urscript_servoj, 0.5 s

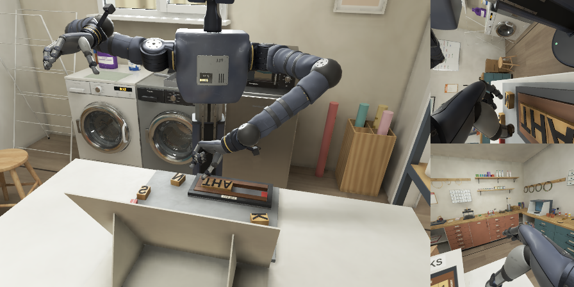R joints 63 111 -38 141 -127 62 -64, 442 -404 432, 74 21 -64, 51 -80 33, 96, tips 15 -12 123, 21 106 124, 4 106 125, -13 107 122, -28 104 102. L joints 94 23 -126 101 -15 27 30, 415 -60 75, 30 -58 -76, 86 50 -4, 40, tips 15 -9 124, 15 -85 126, 7 -43 74, -10 -40 66, -21 -39 59. Torso joints 754. Base. Camera 1309 -81 627, -89 8 -45, 7 100 3
servoj([1.0941, 1.9324, -0.6564, 2.4619, -2.2090, 1.0761, -1.1231]) # right
rq_move(0) # right
set_thumb([0.015, -0.012, 0.123]) # right
set_index([0.021, 0.106, 0.124]) # right
set_middle([0.004, 0.106, 0.125]) # right
set_ring([-0.013, 0.107, 0.122]) # right
set_little([-0.028, 0.104, 0.102]) # right
servoj([1.6400, 0.4054, -2.1987, 1.7645, -0.2565, 0.4635, 0.5161]) # left
rq_move(149) # left
set_thumb([0.015, -0.009, 0.124]) # left
set_index([0.015, -0.085, 0.126]) # left
set_middle([0.007, -0.043, 0.074]) # left
set_ring([-0.010, -0.040, 0.066]) # left
set_little([-0.021, -0.039, 0.059]) # left
set_torso([0.754])
set_base([0.000, 0.000, 0.0000])

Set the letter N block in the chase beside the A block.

servoj([1.0946, 1.9336, -0.6573, 2.4622, -2.2091, 1.0747, -1.1231]) # right
servoj([1.7085, 0.2286, -2.2786, 1.9254, -0.1121, -0.0741, 0.7607]) # left
rq_move(148) # left
set_base([0.000, 0.000, 0.0003])
